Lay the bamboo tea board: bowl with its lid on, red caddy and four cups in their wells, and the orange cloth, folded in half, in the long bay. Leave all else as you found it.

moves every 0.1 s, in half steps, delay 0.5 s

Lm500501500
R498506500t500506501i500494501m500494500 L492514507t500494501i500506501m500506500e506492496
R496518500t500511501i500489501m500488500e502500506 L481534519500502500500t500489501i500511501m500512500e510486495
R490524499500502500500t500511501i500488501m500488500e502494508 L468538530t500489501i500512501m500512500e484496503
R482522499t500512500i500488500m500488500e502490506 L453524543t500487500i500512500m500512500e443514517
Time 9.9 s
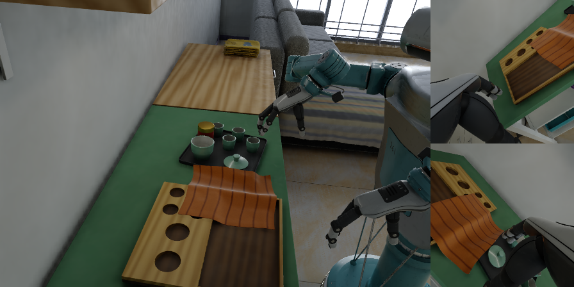C531 R558623475500600500400500497096t515488623i521606624m504606625e580600544 L578619371500600500600500503096t515512623i521394624m504394625e643616332

R476520497500502500500t500512500i500489500m500488500e502488504 L443514553502502500500t500488500i500511500m500512500
R466516496500504500500t500507500i500497500m500498500e500484502 L434508562500504500500t500493500i500504500m500502500
R454514495500506500500t500501500i500500499m500499500e500480498 L428504570500506502500t500499500m500501500e399514550
R446510495500506500500t500501500i500500499m500499500e498484492 L421500575500506502500t500499500i500501500m500501500e407494550
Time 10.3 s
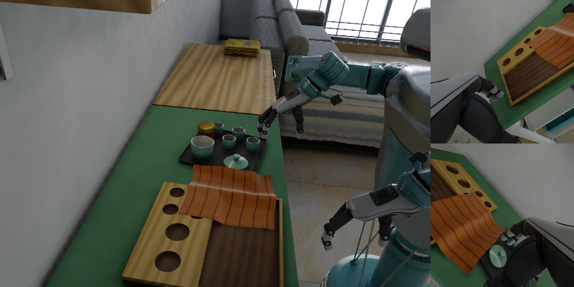C531 R557625475500600500400500497087t515496624i521597626m504598625e580601545 L575624374500600500600500502087t515504624i521403626m504402625e644615331

R444504495500506502500t500513500i500491500m500494500 L419500575500506502500t500487500i500509500m500506500e412496559
R444504493498506502500t500501500i500498501m500499500 L419500575500506502500t500499500i500500499m500501500e418502567
R446508495498506500500t500502500i500497501m500499500 L421502575500506500500t500498500i500501500m500501500
R450516493500504500500t500496500i500502500m500499500 L421500575t500505500m500501500
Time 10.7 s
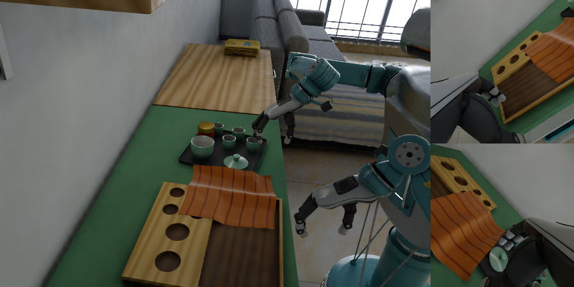C531 R551629474500600500400500500065t515507624i521587626m504588625e580598546 L562627386501600500600499500065t515492624i521413626m504412625e627619338

R452524495500504502500t500498500 L419502573502504502500t500502500m500501500
R460534496500506502500 L421512573502506502500m500501500
R470542496 L426524570
R480544497500502502500 L436550558502504502500
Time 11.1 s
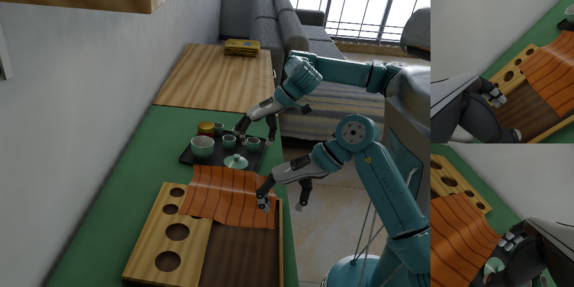C531 R538631473500600500400500505057t515513625i521583626m504586625e580596543 L545626403500600499600500496056t515487625i521417625m504415625e607619351

R490540499 L453576543
R496532500 L473582522
R498526500 L490570507
R500514500 L498544500
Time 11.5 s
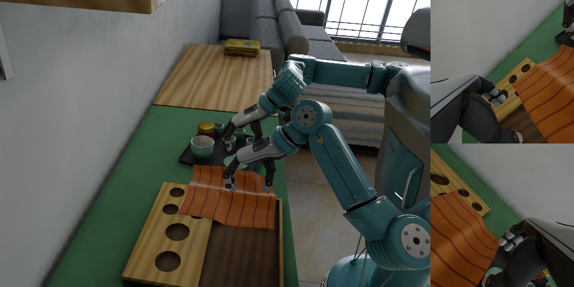C531 R529637472500600500400500508059t515510625i521584625m504584625e579598539 L528628419501600499600499492059t515490625i521416626m504415625e593617368

R500504500500502500500 L500518498
hold
hold
L504524492501502510500
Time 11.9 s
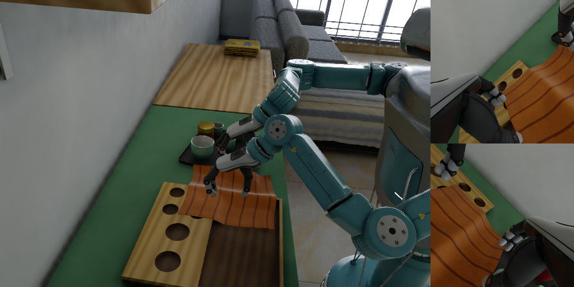C531 R527645471500600500400500509060t515510625i521584625m504584625e579602538 L519642427500600499600499491059t515490625i521416626m504415625e590622377

L507544488503506522500
L507550490503506524500
L504544496503506520500
L504528500
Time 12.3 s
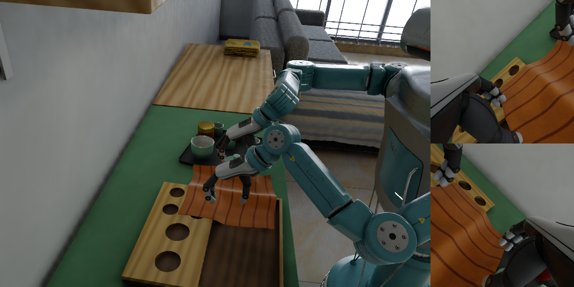C531 R527646471500600500400500510060t515510625i521584625m504584625e579603537 L519646427500600500600500491059t515490625i521416626m504415625e592625377

hold
hold
hold
L498502500
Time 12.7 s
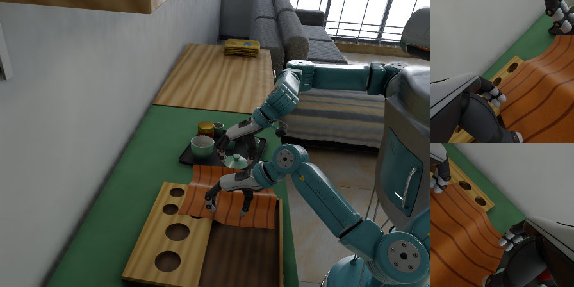C531 R527646471500600500400500510060t515510625i521584625m504584625e579603537 L520654425486599502598514487059t515490625i521416626m504415625e598632371

L498504500500500502500t500501500
L500506500
L500506498
L503508488
L505508476
L508508466
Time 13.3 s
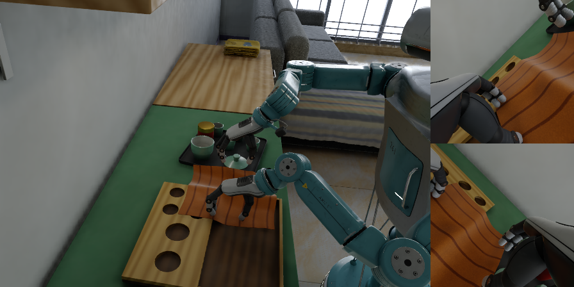C531 R527646471500600500400500510060t515510625i521584625m504584625e579603537 L520657425483599503598517486060t515490625i521416626m504415625e600634370

L510508467
L510508467t498502500
L508510470500500498500
L503512480499500490500t497503500
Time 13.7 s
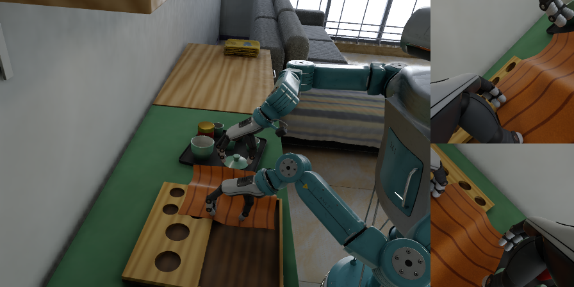C531 R527646472500600500400500510060t515510625i521584625m504584625e579603537 L520657425482598503597518486059t516490625i521416626m504415625e601635369

L498514492495500482500
L496512498495500478500t497504500
L498510500497500478500
L500508498499500486500t497504499
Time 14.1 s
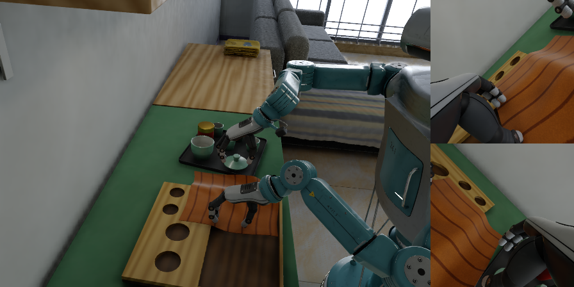C531 R527646471500600500400500510060t515510625i521584625m504584625e579603537 L522657418482598503597518486058t517489625i521416626m504415625e604634364

hold
Lt501500500
L500504500t502498500
R500504496
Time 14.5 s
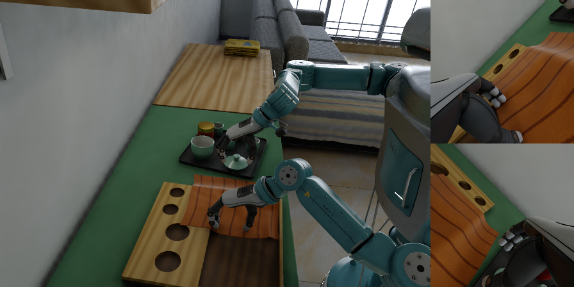C531 R527646472500600500400500510060t515510625i521584625m504584625e579603537 L522658416494600501599506486059t515490624i521416626m504415625e601632365

R501518482
R502534468
R500546468
R499552476500502500500
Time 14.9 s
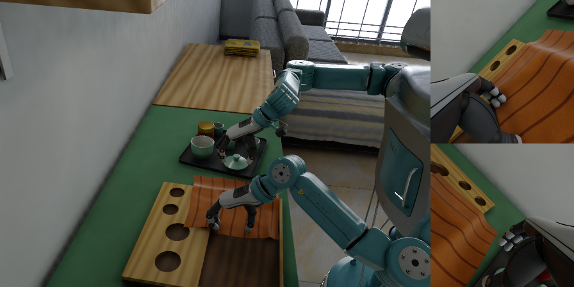C531 R527646471500600500400500510060t515510625i521584625m504584625e579603537 L522658416500600500599500486062t513493624i521416626m504415625e600631367

R501552486
R500544494 Li500499499
R500528500
Li500499500
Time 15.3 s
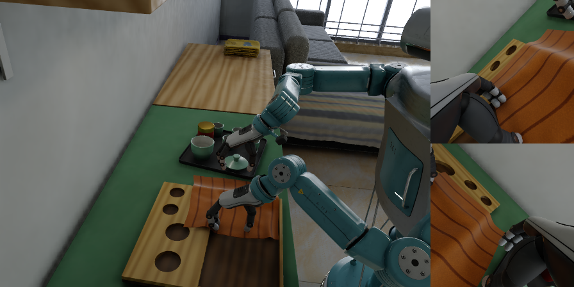C531 R527651467500600500400500510060t515510625i521584625m504584625e578605534 L522658416500600500599500486060t515491624i521416626m504415625e600631367

R500502500
Rm500501500
hold
hold
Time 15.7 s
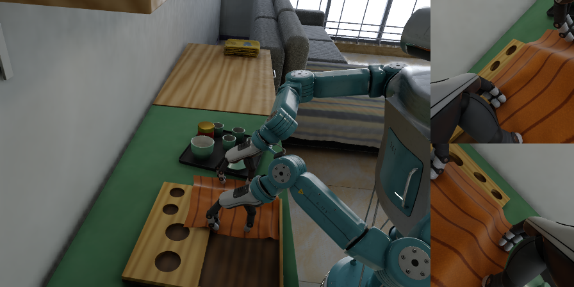C531 R527661464500600500401500511060t515510625i521584625m504584625e579610530 L522658416500600500599500486060t515491624i521416625m504415625e600631367

R500502500 L500506500i500501500m499501501
R500504500
R500506500 L500508500
R500508500
L502510498498500498500
R500510500
L500510498500500498500
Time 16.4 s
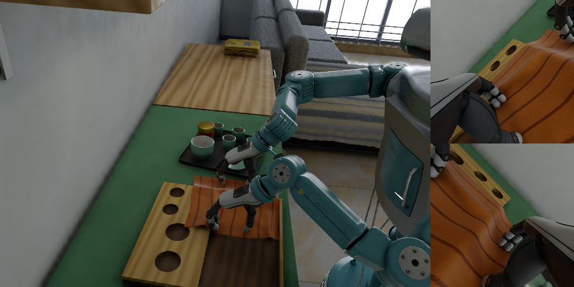C531 R527661464500600500401500511060t515510625i521584625m504584625e579610530 L522658416499600500599501486060t515491624i521416625m504416625e600631367

Rm500501501 L500512500500500500500m501500500
R500508500t500504500i500495500m500496501 Lt500494501i500505500m501505500
Rm500495500
R500510500t500505500i500495500 Li500505500m500505500
R500510500i500495500m500498500 L500510498i500505500m500505500
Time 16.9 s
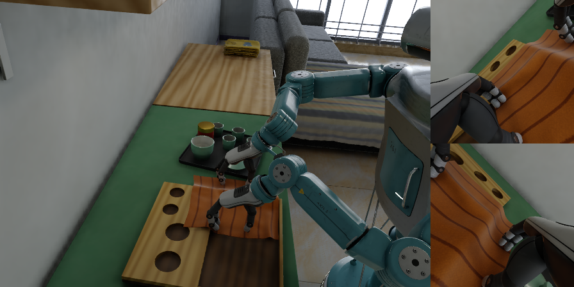C531 R527661464500600500401500511060t515510625i521584625m504584625e579611530 L522658416499600500599501486060t515491624i521416625m504416625e600631367

Ri500495500m500499500 Li500505500m500505500
Ri500495500 Lt501501500i500505500m500505500
Rt500505500i500495500 L498510500500500500500i500505500m500505500
Ri500495500 L498508500i500505500m500505500
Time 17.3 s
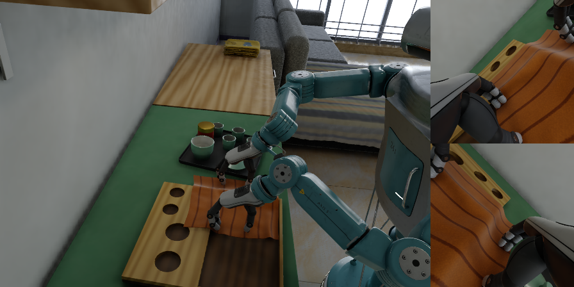C531 R527661464499600500401499511057t515510625i521581625m504584625e579611530 L522658416498600500599502486056t515490624i521420625m504419625e600631367

Ri500494500 Li500505500m500505500
R500508500t500501500 Li500505500m500505500
Rt500501500i500498499 L500510500500500498500i500505500m500505500
Rt501514499i500490498m500495500 Li500505500m500505500
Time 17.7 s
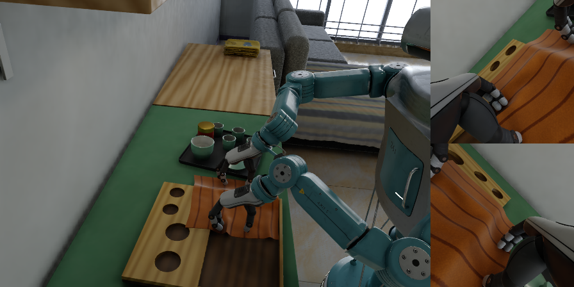C531 R527661464500600500401500511054t515511625i521576625m504583625e579611530 L522658416499600500599501486049t515489625i521425625m504424625e600631367

Rt502527495i499482495m500491498 Li500505500m500505500
R500508502500500500500t503535492i499479494m500488498 Li500506500m500505500
Rt503531491i499483494m500486497 Li500506500m500505500
R500506500t502519493i500488496m500488498 L502512498i500506500m500505500
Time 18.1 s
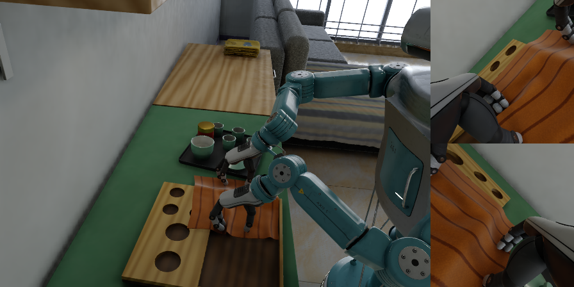C531 R527661464499600500401499511052t515511625i521575626m504582625e579611530 L522658416499600500599501486045t515490625i521431625m504430625e600631367

R500506498i500491498m500489498 L502512498i500506500m500505500
R500506498t501509497i500490498m500492499 Li500506500m500505500
R500506500t501511497i500488497m500493500 L500510500i500506500m500505500
R500506500t501513495i499487495m500493499 Li500507500m500505500
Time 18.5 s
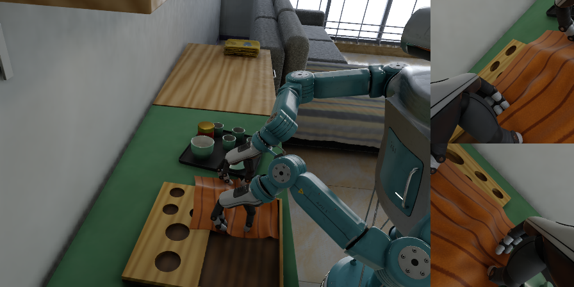C531 R527662464500600500401500511020t516532622i520558622m504576624e579611530 L522658416499600500599501486040t515491625i521436626m504436625e600631367

R502508500t502515494i499485495m500493500 Li500507499m500505500
Rt502516493i499484494m500494499 L502512498i500507498m500505500
R500510504t503517493m500496500 Lm500505500
Rt504518492i501482492m500496499 L500510500500500500500i500503499m500504500
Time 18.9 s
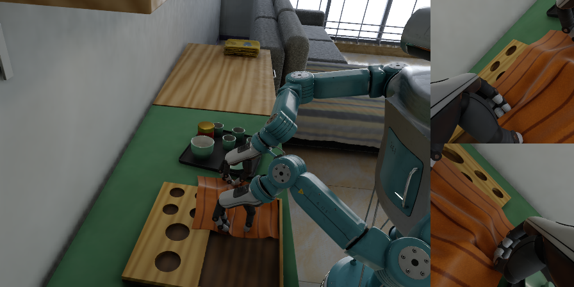C531 R527662464499600500401499511000t517543618i520552621m504564622e579611530 L522658416499600500599501486033t515491625i521442626m504442625e600631367

Rt504519492i501481492 L500510500t499494499i500500501
Rt505520491m501497500 Lt500480498i499505498m500502499
Ri498481492m501497500 Lt502468494i498514494m500506497
Rt505521490m500496499 Lt503461489i497520489m501510494
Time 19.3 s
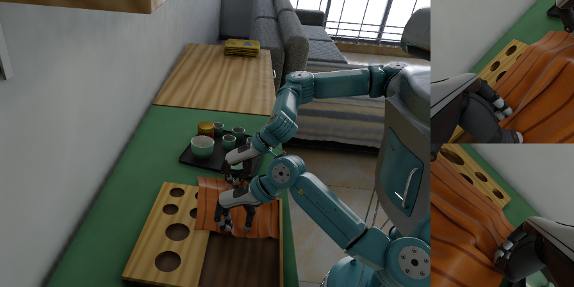C531 R527662464499600500401499510000t515543620i518551623m504556622e579611530 L522658416499600500599501486026t516490625i521450625m504448625e600631367

Ri497481491m500496499 Lt503469490m501511495
Rt505522489i497480490 Lt503470490
Rt502498504i500499500m500501504 Lm501506498
R502502496t502498503i500502501 L498500498t503470489m501506497
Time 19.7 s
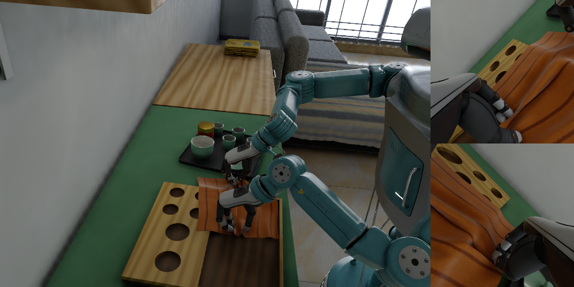C531 R527662465499600500401499511000t514544621i521549624m504553621e579611531 L522658416499600500599501486018t515486624i521453624m504452625e600631367

R502486496t502500503m500499503 L498488498
R500484496t502503501m500496501 L498484500500498500500t503470489
Rt501505500m500494500
Rt502507499i499496499m500498499
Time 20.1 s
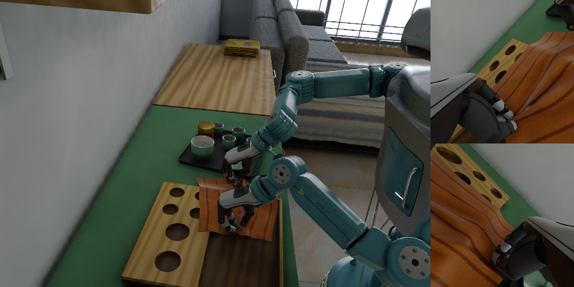C531 R527662465499600500401499511000t513544621i521547624m504551622e579611531 L522659416499600500599501486000t516472623i521457623m504458623e600631367

Rt503517493i498487494m500494496 Lt502470488
R500500500t501501499i500499499m500501498 L500500500
R500496500t501501499i500499499m500500499 L500496500
R500482500t503514494i499491496m501496497 L500486500
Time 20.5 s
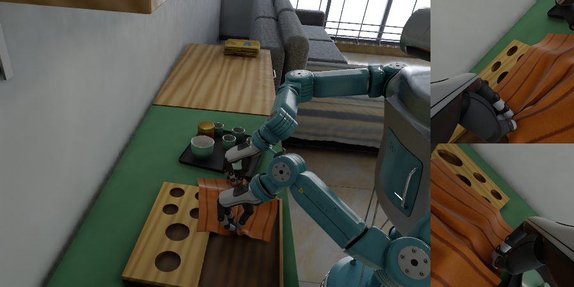C531 R527660464500600500401500511000t514541625i522551626m504551626e578610531 L522657416500600500599500487000t516471623i521456623m505457624e599630367

R500464500t505529486i498481491m501490495 L500472500500498500500
R500452500t505530484i497480490m501490494 L500460500
R500448500t505529485i498480490 L500456500500498498500
R500452500t505526487i498482491m500491495 L500460500500498498500
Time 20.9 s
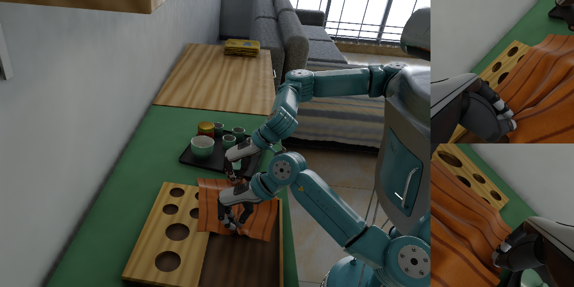C531 R527659464500600500401500511000t513543625i521550625m504550625e579609531 L522657416500600500599500487000t516471623i521456623m505457624e599630367

R500462500t505527486i497481490m500490494 L500470500500498500500
R500480500500500498500t505526487i497482491m500490495 L500484500
Rt505523489i497484492m501491495
hold
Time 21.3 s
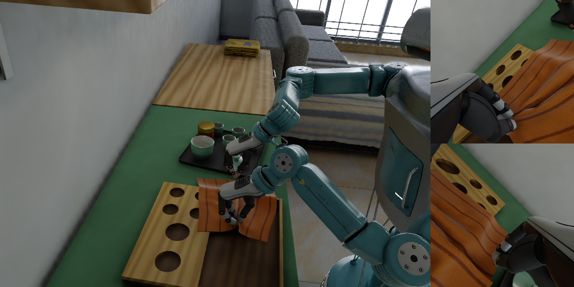C531 R527652464499600500401499511000t513546623i521550625m505550625e578606531 L522651416499600500599501488000t516471623i521456623m505457624e598628367

Rt505519491i497486493m501492496
Rt504518491i497487494
hold
Rt505519491i498486494
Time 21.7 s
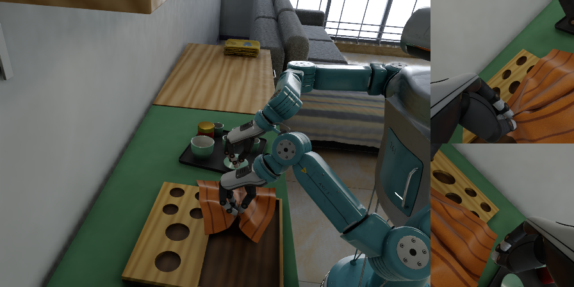C531 R527644464500600500401500511000t513548623i522549625m504551625e578601531 L522644416500600500599500489000t516471623i521456623m505457624e596625368

Ri498485493
Rt505518492i499485493m501492496
Rt506516493i501486494m501493496
Rt505516493
Rt504516492m501492496
Rt506518492i500486494
